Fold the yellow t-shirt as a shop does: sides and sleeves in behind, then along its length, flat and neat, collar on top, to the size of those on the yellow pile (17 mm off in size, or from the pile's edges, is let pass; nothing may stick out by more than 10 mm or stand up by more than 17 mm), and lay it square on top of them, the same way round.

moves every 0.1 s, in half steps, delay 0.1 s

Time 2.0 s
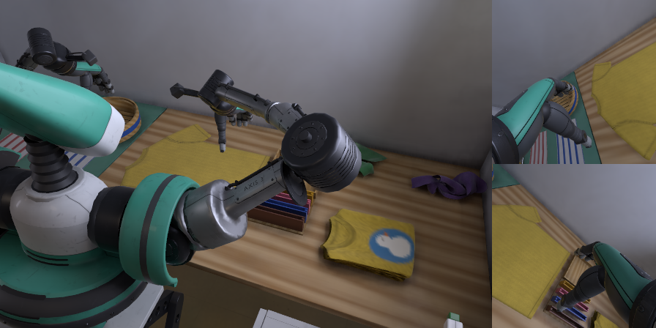C540 R486648455500600500527500596096t515488623i521606624m504606625r487607622l472604602e526590360 L396631478500600500474500403096t515512623i521394624m504394625r487393622l472396602e323636453

hold
B495500500
B482500500
B466500500
B455500500
B453500500
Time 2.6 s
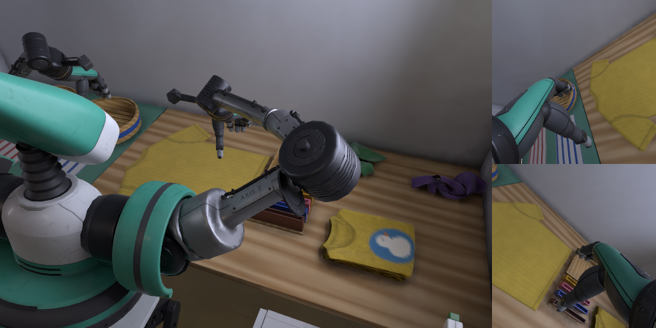C540 R484649447500600500527501596096t515488623i521606624m504606625r487607622l472604602e524590352 L394632470500600499474499403096t515512623i521394624m504394625r487393622l472396602e321636446

B459500500
B471500500
hold
R504506514
hold
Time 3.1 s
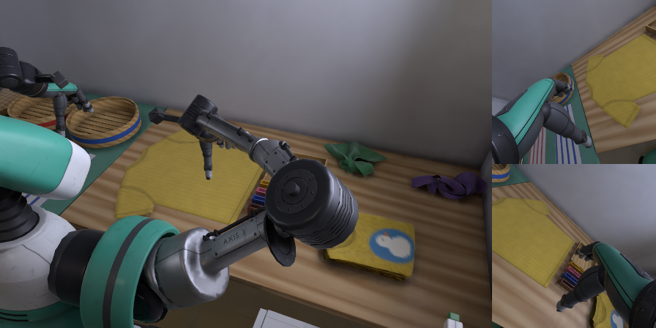C540 R479648431500600501527499596096t515488623i521606624m504606625r487607622l472604602e520590336 L390631454500600500474500403096t515512623i521394624m504394625r487393622l472396602e317636429

hold
hold
hold
hold
hold
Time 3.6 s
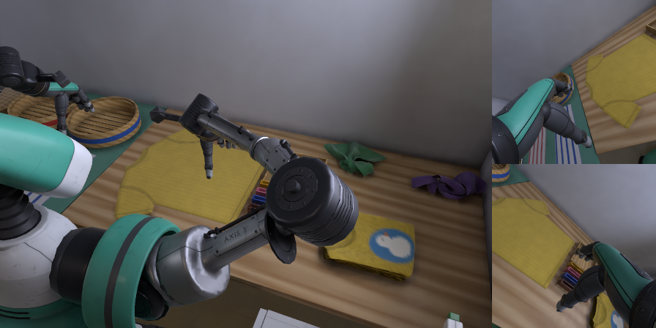C540 R479648430500600501527499596096t515488623i521606624m504606625r487607622l472604602e520590335 L390631453500600500474500403096t515512623i521394624m504394625r487393622l472396602e317636429

hold
hold
R498512499t500503501i500497501m500497500r500497500l500498501 L503516495t500497501i500503501m500503500r500503500l500502501e488500493
R499528502500502500500t500508501i500492501m500491500r500491500l500494503 L507538492500502500500t500492501i500508501m500509500r500509500l500506503e472500484
R500540504t500512501i500489501m500488500r500488500l500492504 L510554494500504500500t500488501i500511501m500512500r500512500l500508504e466494479
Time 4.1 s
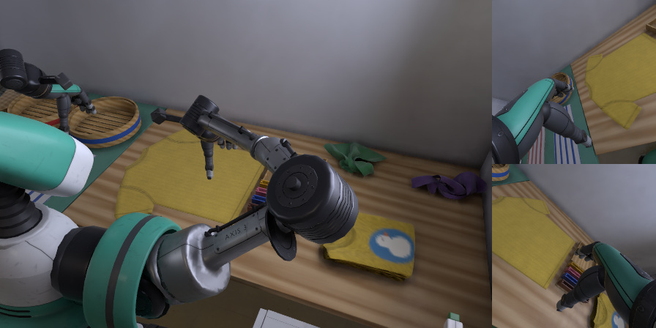C540 R479650431500600500527500596096t515489624i521604625m504604625r487605622l472603603e520590336 L390634453500600500474500403096t515510624i521396625m504396625r488395622l472397603e316636429

R499546506500504500500t500511500i500488500m500488500r500488500 L513560493t500488500i500512500m500512500r500512500e464492478
R498550508t500511500i500489500m500488500r500488500l501495502 L514566492498504499500t500489500i500511500m500512500r500512500l501505502e471496479
R499554506500504500500t500512500i500489500m500488500r500488500l501493503 L515572490t500488500i500511500m500512500r500512500l501507503e479510484
R499558506500504500500t500513500i500489500m500488500r500488500l500488503 L515578490500504500500t500487500i500511500m500512500r500512500l500512503
R500560509500504500500t500512500i500489500m500488500r500488500l500485502 L515580490501504498500t500489500i500511500m500511500r500511500l500515502
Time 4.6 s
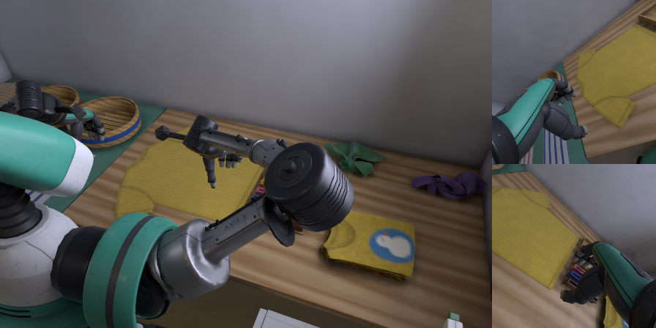C540 R479663433500600500530500595061t515509624i521584626m504584625r488584622l473592608e519589342 L394652452500600500471500404060t515491624i521416626m504416625r488415622l473408608e308636423

R500562509500504500500t500510500i500490500m500490500r500495500l500488500 L517582491501506498500t500492500i500503500m500502500r500505500l500509500
R498562508502504501500t500506499i500496499m500498499r500495500l500493499 L517584491t500501500i500501500m500501500l500498499
R498562508502504501500t500498500i500498500m500498500l500501500 L518584489500504500500t500499500i500502500m500502500r500501500l500501500
R498562508500504500500t500502500i500498500m500498500r500497500l500498500 L518580489500504500500t501490498i500508499m500505499l500503500
R501558507500504500500t501510498i500493499m500496499 L518576489500504500500t500499500i500502500m500502500l500502500
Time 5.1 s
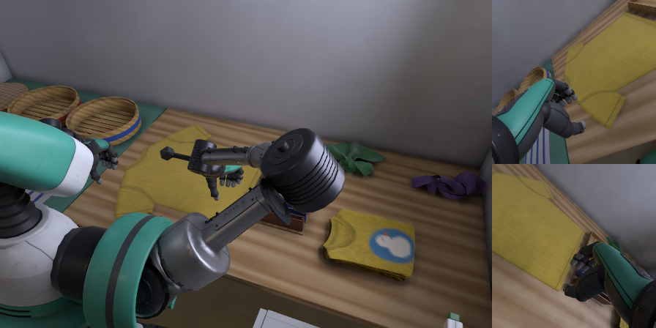C540 R478682436500600500534500594040t515518624i521574625m504574625r488574622l472578609e518592355 L399676449500600500466500406041t515481624i521425625m504424625r488423622l472420609e307646420

R499556506501504498500t500501500i500499500m500499500l500499500 L515574490500504500500t500501500l500502500
R499552506501504498500t500504500i500497500m500498500l500499500e504532537 L514570492501504498500
R499546506502504501500t499497501i500503501m500501501e512542527 L513562493501504498500
R500540504e509534521 L511554492
R500532504500502500500i500502500m500501500e502524522 L510544494500502500500
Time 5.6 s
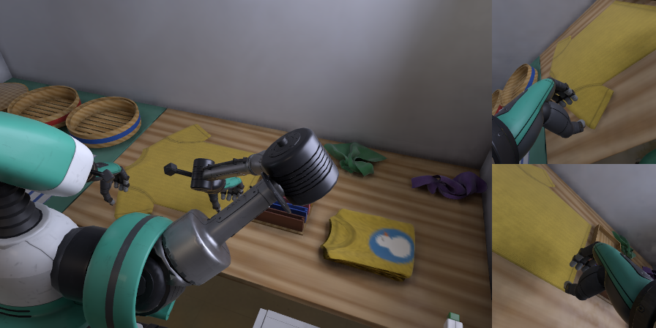C540 R478694437500600500537500593033t515523624i521571625m504572625r488573622l472575609e519598362 L402693447500600500463500407042t515482624i521425626m504424625r488424622l472422609e307653419

R501520503 L505526496
Rt500499500
hold
hold
hold
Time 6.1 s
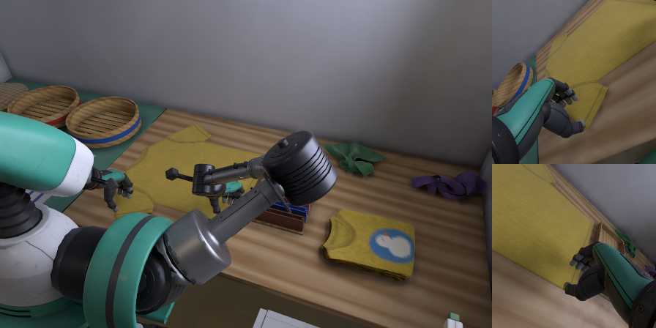C540 R478698438500600500537500593036t515522624i521572625m504572625r488573622l472575609e520601365 L403698447500600500463500407042t515482624i521425626m504424625r488424622l472422609e308655419

R500500500 L500502500
R500510500 L500510504
R500520500 L500520509
R500526500 L500524509
R499524502 L498524508
R500516500 L500518504
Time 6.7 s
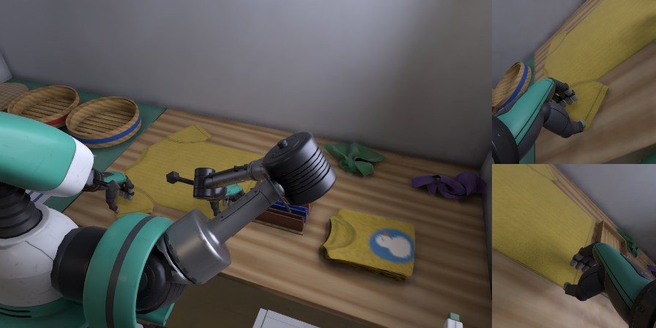C540 R478702438500600500537500593036t515521624i521572625m504572625r488573622l472575609e519604368 L403702448500600500463500407042t515482624i521425626m504424625r488424622l472422609e308657418

R500510500 L499510502
R500506500 L500506500
R500506500 L500506500
R500506500 L500506500
R500506500 L500504500
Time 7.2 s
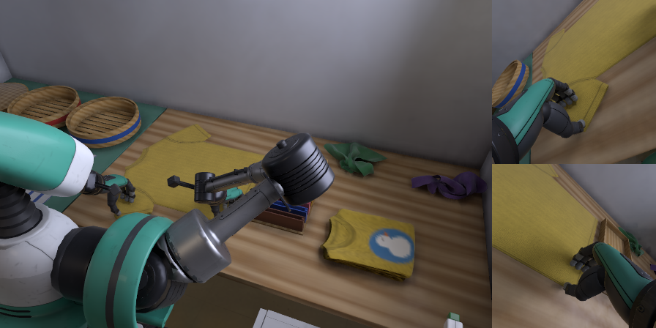C540 R478705438500600500537500593036t515521624i521572625m504572625r488573622l472575609e519605369 L403705449500600500463500407042t515482624i521425626m504424625r488424622l472422609e308657417

R500504500 L500504500
R501504498 L500506500
R501506498 L499508497
hold
Rm500500501 L500508500498500499500
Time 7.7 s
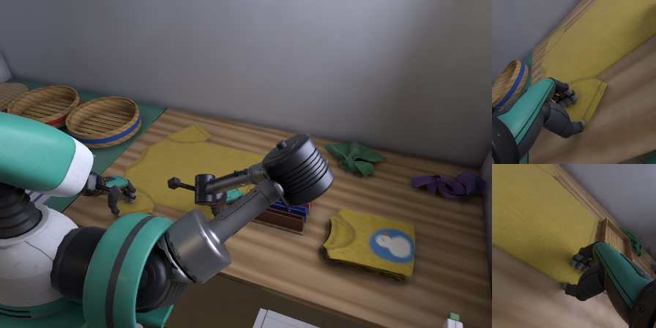C540 R478706438500600500537500593036t515521624i521572625m504572625r488573622l472575609e519606369 L403706449500600501463501407042t515482624i521425626m504425625r488424622l472422609e308658417

hold
hold
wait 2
R500506500t500505500i500496500m500495500r500495500l500495500 L500506500t500496500i500505500m500504500r500505500l500505500
R501506503 L501506503
R503506504i500496500m500495500r500495500l500495500 L502506505t500496500i500506500m500505500r500505500l500505500
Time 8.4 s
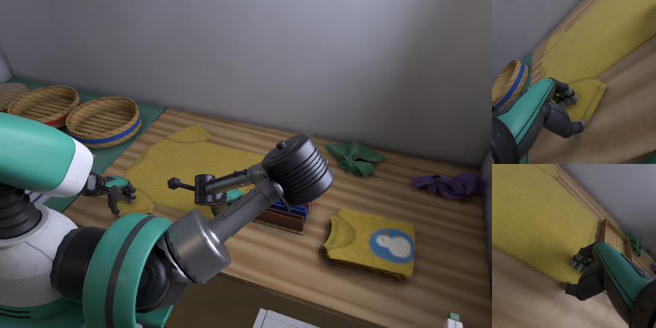C540 R478706438500600501537499593031t515524624i521570625m504570625r488571622l472572609e519606369 L403706449501600501463501407039t515481624i521427626m504426625r488426622l472425609e308658417

R503506504t500504500i500496500m500495500r500495500l500495500 L502506505t500496500i500506500m500504500r500505500l500505500
R503506504i500496500m500496500r500495500l500495500 L502506505t500496500i500506500m500504500r500505500l500505500
R503506504t500504500i500496500m500496500r500495500l500495500 L502506505t500496500i500506500m500504500r500505500l500505500
R503506504t500504500i500496500m500496500r500495500l500495500 L502506505t500496500i500506499m500504500r500505500l500505500
R503506504t500504500i500496500m500496500r500495500l500495500 L502506505t500496500i500506499m500504500r500505500l500505500
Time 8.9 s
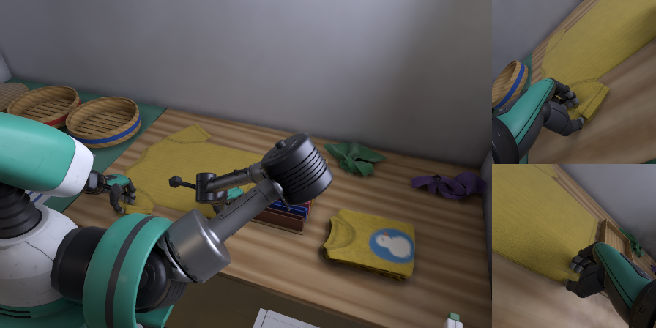C540 R479706440500600501537499593019t515529624i521564625m504563625r488563622l472565609e519606370 L404706451501600501463501407028t515476624i521434626m504433625r488434622l472433609e308658417

R503506504t500504500i500496500m500496500r500495500l500495500 L502506505t500495500i500506500m500504501r500505500l500506500
R503506504t500504500i500497500m500496500r500494500l500495500 L502504505t500496500m500504500r500505500l500506500
R503506504t500504500i500497501m500496501r500494500l501495500 L503506506t500495500i500504500m500504500r500505500l500506500
R503506506t500504500i500497501m500496501r500494500l501495500 L503506506t500495500i500506500m500505500r500505500l501506500
R503508504t500505500i500496500m500496500r500494500l500495500 L502506505t500495500i500505500r500505500l501506500
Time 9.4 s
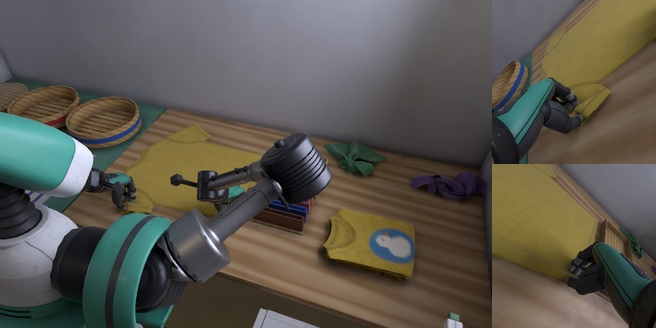C540 R479706441500600501537499593007t515535624i521557625m504556625r488554622l472557609e519606370 L405706452501600500463501407014t515470624i521442625m504440625r488442622l472442609e309658418

R502508501t500505500i500495500m500495500r500494500l500495500 L502506505t500495500i500505500m500504501r500505500l500506500
Rt500506499m500496500l500495500 L503506504t500495500i500506500m500504500r500506500l500506500
Rt500507499i500495500m500495500 Lt500494500i500506500m500505500r500506500
R501506498t500503499i500494499m500495500 Lt500494500i500506499m500505500r500505500
Rt500505499i500496499m500499500 Lt500493499m500505500
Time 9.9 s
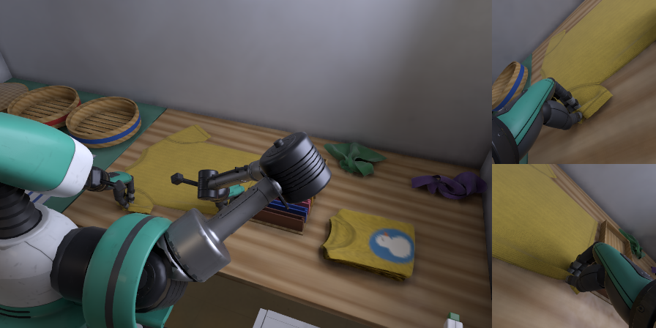C540 R480706442500600501537499593001t515536626i521552626m504551626r488547622l472549609e519606371 L405706453501600500463501407002t515465625i521449626m504447625r487451622l472450610e310658418

Rt501519494i499491497m500495498 Lt500497499m500505500
R499508497t503532487i499485494m501493496 Lt501490497i500505498m500501499
Rt504541479i498481490m501490494 Lt502477491i499512495m500504497
Ri496480490m501489494 Lt504465484i498517492m501507495
Rt504538480i493481491 Lt505461481i497519491m501508496
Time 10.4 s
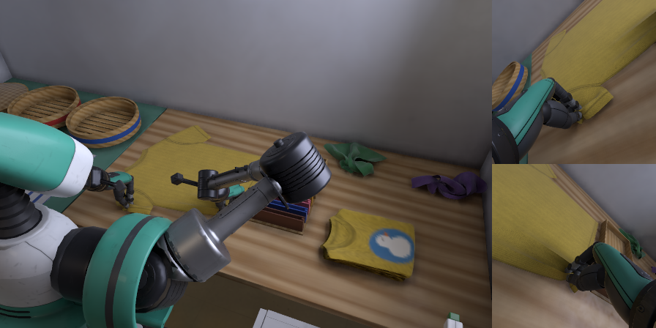C540 R480706442500600500537500593000t515540625i525550626m504550625r488547622l472549609e519606371 L405706453500600500463500407000t515464625i522452625m504451624r488453622l472451609e310658419

hold
Rt506536481i496479490 Lm500508496
hold
Rt506536481m503489495 Li498521490
Ri496479490
Rt506536481
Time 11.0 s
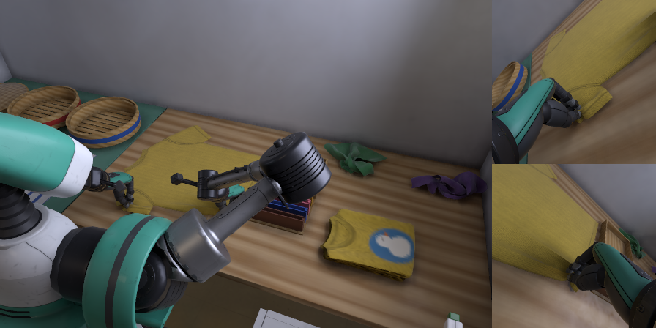C540 R480706442500600500537500593000t514541624i523551626m505551626r488547622l472549609e519606371 L405706453500600500463500407000t514462625i521450625m505450625r488453622l472451609e310658418

hold
hold
R500504500 L500498504
R502498501 L501486507
R501492503 L503472511
R501486503 L507464513
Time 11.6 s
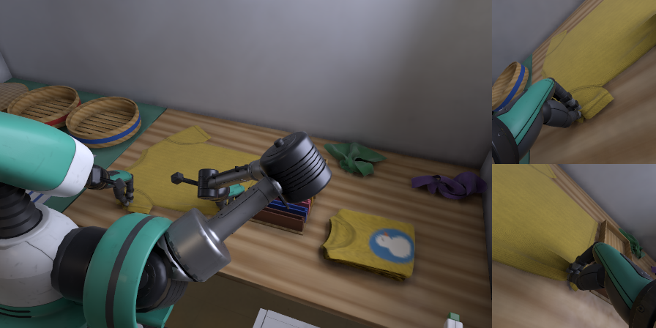C540 R480705442500600500537500593000t515541624i523551626m506551626r488547622l472549609e519605370 L405704454500600500463500407000t514462625i521450625m505450625r488453622l472451609e310658419

R503482504 L507462516
R504480505 L507460520
R503480506 L510460524
R504480509 L513460530
R503480511 L514462536
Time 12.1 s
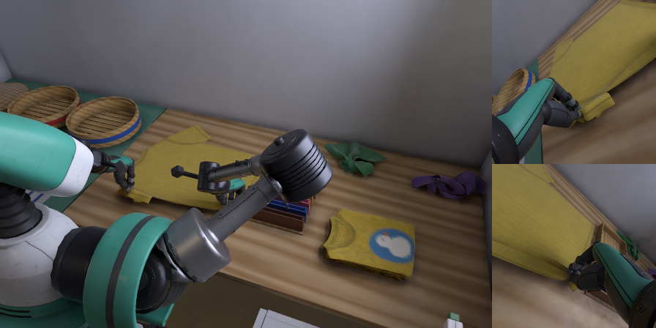C540 R480700443500600500537500593000t515541624i523551626m506551626r488547622l472549609e518603369 L407694459500600500463500407000t514462625i521450625m505450625r488453622l472451609e313655422

R505482512e503500495 L516464541502500501500
R504482514e505506496 L518468545
R506484515e507508495 L521472548
R508488514e504506497 L522478551
R507490516 L522482554
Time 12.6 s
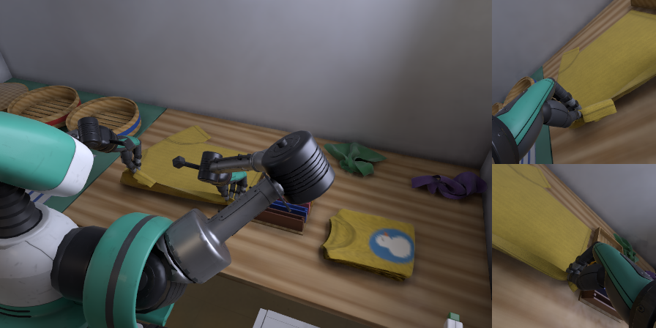C540 R482696447500600500537500593000t515541624i523551626m506551626r488547622l472549609e519603367 L412685471500600500463500407000t514462625i521450625m505450625r488453622l472451609e320653427

R506494515 L522490554
R505496516 L522496556e532490516
R507502516 L521504553
R507504516 L522510551
R507506513 L521518548
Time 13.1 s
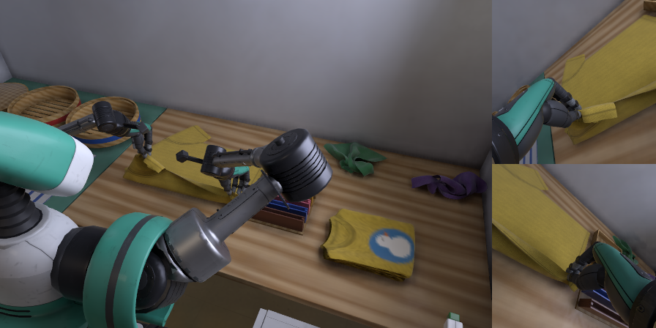C540 R484695451500600500537500593000t515541624i523551626m506551626r488547622l472549609e518603369 L418684485500600500463500407000t514462625i521450625m505450625r488453622l472451609e329651432

R505508512 L518524545
R503510511 L517528539
R503512511 L514532536
R504514509 L512534532
R503516506 L510534526
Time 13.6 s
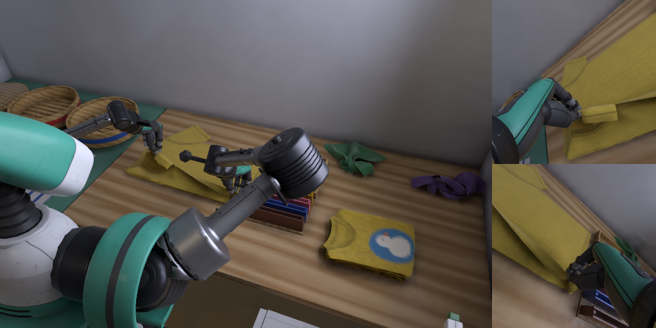C540 R485698455500600500537500593000t515541624i523551626m506551626r488547622l472549609e517604371 L423691497500600500463500407000t514462625i521450625m505450625r488453622l472451609e338653434

R503516504 L509534521
R503514504 L507532516
R503514504 L505532512
R501514503 L504530509
R499510502 L502522505
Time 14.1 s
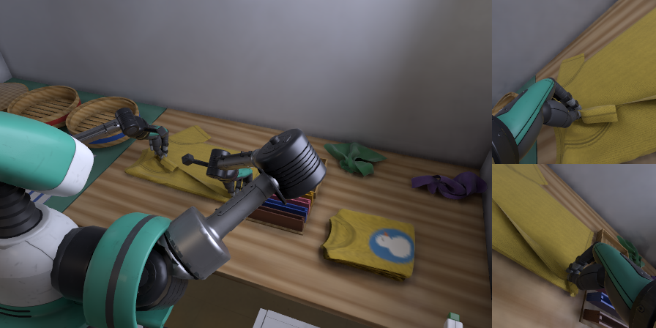C540 R485702456500600500537500593000t515541624i523551626m506551626r488547622l472549609e517607374 L424701502500600500463500407000t514462625i521450625m505450625r488453622l472451609e343657433

hold
hold
hold
L500500500
L500498500
R501498498 L498490499
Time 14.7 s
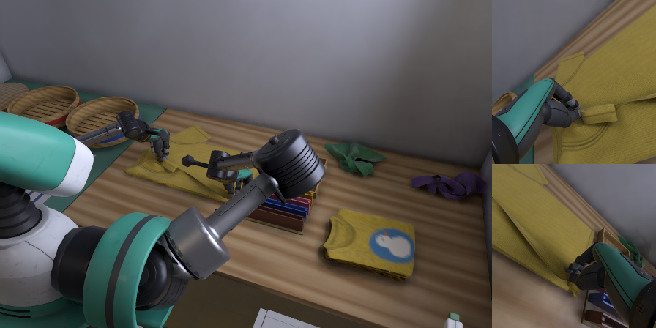C540 R485703456500600500537500593000t515541624i523551626m506551626r488547622l472549609e517607374 L425702502500600500463500407000t514462625i521450625m505450625r488453622l472451609e343657433

R501496498 L497482496
R499496497 L497480494e491488504
L496480491
R499498497 L495486488
L494492485
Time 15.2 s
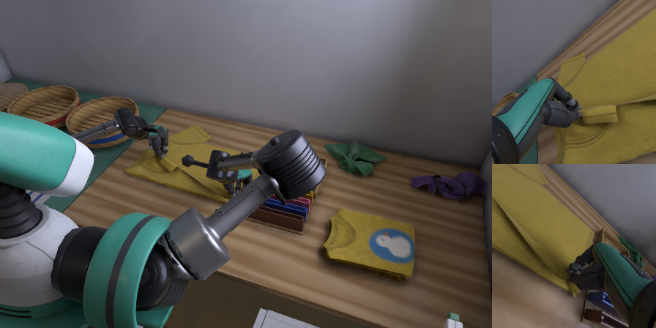C540 R485703456500600500537500593000t515541624i523551626m506551626r488547622l472549609e517607374 L424699501500600500463500407000t514462625i521450625m505450625r488453622l472451609e341655434

R499500497 L494500483
R499504497 L493508484
R499506497 L495518488
R499504497 L497522489
R499504497 L497520494
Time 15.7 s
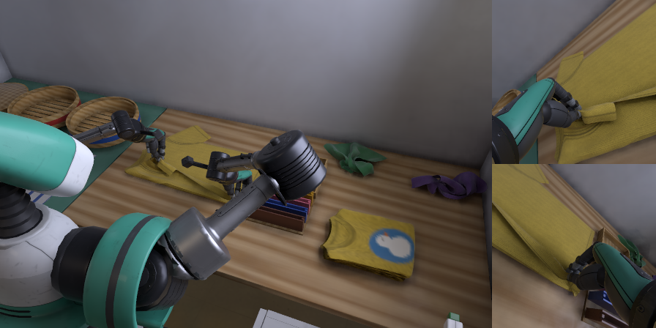C540 R485703455500600500537500593000t515541624i523551626m506551626r488547622l472549609e517607374 L423700497500600500463500407000t514462625i521450625m505450625r488453622l472451609e338656433

R499504497 L497518496
L499512497
hold
hold
hold
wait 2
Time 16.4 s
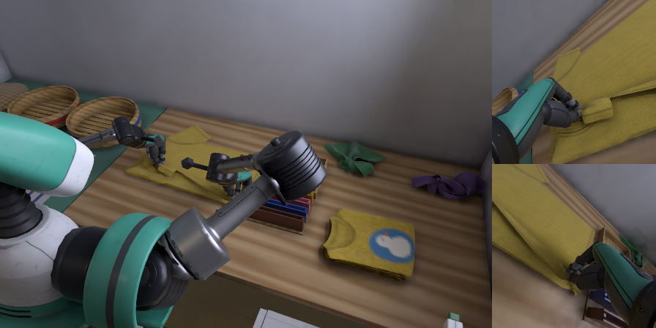C540 R485704455500600500537500593000t515541624i523551626m506551626r488547622l472549609e517607374 L422703496500600500463500407000t514462625i521450625m505450625r488453622l472451609e338658432

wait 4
L498490495
L495480488
L493474484
L492472482
L491470479
R500500500 L490470476
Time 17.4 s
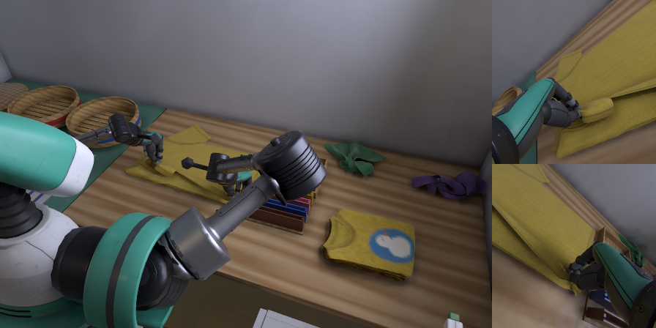C540 R485704455500600500537500593000t515541624i523551626m506551626r488547622l472549609e517607374 L421699493500600500463500407000t514462625i521450625m505450625r488453622l472451609e335657432

L490472474
L487472470
L483470461e472486496
L481470453e467484493
L480472450
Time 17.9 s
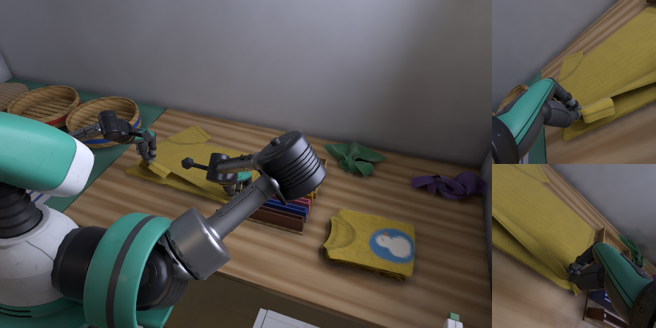C540 R485704455500600500537500593000t515541624i523551626m506551626r488547622l472549609e517607374 L417690484500600501463501407000t514462625i521450625m505450625r488453622l472451609e327654430

L482476458
L489488475
L498498495
L510510519
L517520539
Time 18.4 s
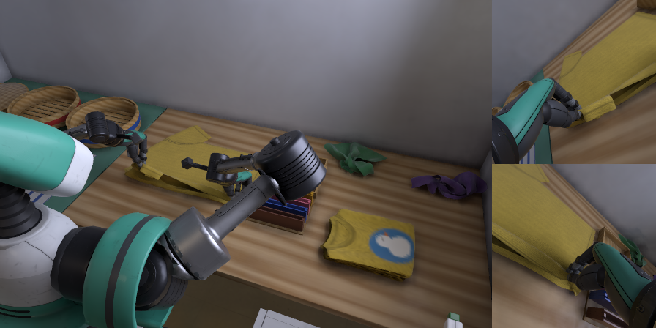C540 R485704455500600500537500593000t515541624i523551626m506551626r488547622l472549609e517607374 L414686477500600501463501407000t514462625i521450625m505450625r488453622l472451609e324653429

L519526547
L518526545
L517526539
L514526533
L511528529
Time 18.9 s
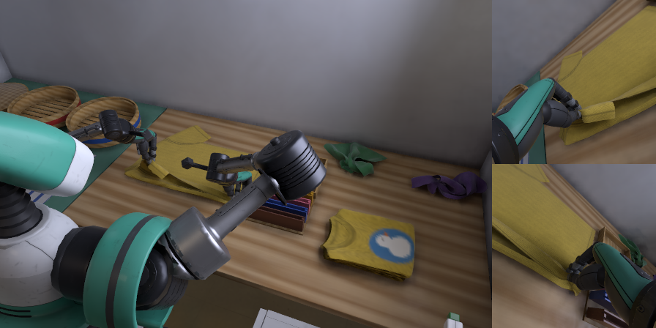C540 R485704455500600500537500593000t515541624i523551626m506551626r488547622l472549609e517607374 L419693488500600500463500407000t514462625i521450625m505450625r488453622l472451609e331655431

L511528525
L511526522
L510524519
L506524517
L504520514
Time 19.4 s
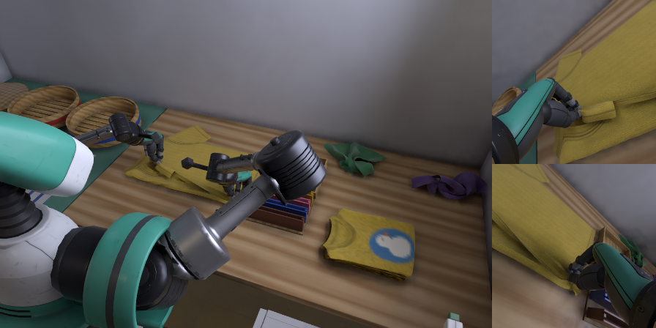C540 R485704455500600500537500593000t515541624i523551626m506551626r488547622l472549609e517607374 L422700495500600500463500407000t514462625i521450625m505450625r488453622l472451609e337657432

L502512508
hold
hold
hold
hold
R501500503i496479490 L501500503
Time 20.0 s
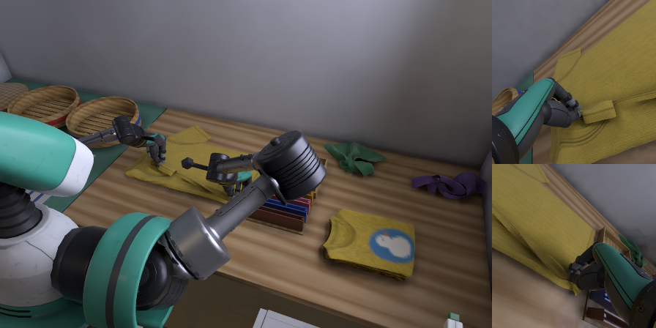C540 R485704455500600500537500593000t515541624i523551626m506551626r488547622l472549609e517607374 L422703496500600500463500407000t514462625i521450625m505450625r488453622l472451609e338658432

R503500506t503524489i497489495m498495496r499506500l499506501 L503500506t504475488i499511495m500501498r499494501l499494501
R502500508t501499498i499506500m498510499r499515501l498514501 L505498507t502499497i500491501m499489500r499484501l498485501
R502500508t500481500i499519499m498519499r499522500l500521500 L505498507t501516500i500481500m499484500r500477500l500479500
R503500506t501478501i499518500r500516500l501518499 L502500508t501520501i499481500m500480501r500481500
R503498506t500480501i499516499m500513500r501508499 L502500508t500518501i500484499m500486501r501490499l501493499e504492505
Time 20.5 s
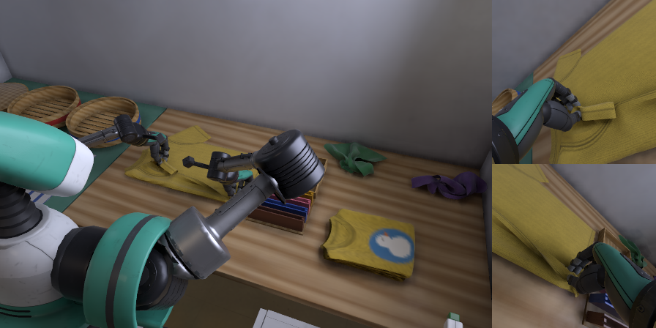C540 R486704457500600500537500593016t515533624i521563626m504565625r486565622l471566610e517608375 L423703498500600500463500407015t515468624i521438626m504438624r487434623l471433610e340658432

R503498506t500493500i500506499m500505500r501505499l501506499 L505500507t500507500i500493499r501496499l501494499
R502498508 L505500507t500501500m500499500
R502500508t500501500r500503500 L503500506
R502500508 L503498506i500501500
R503500506i500499501 L504498509
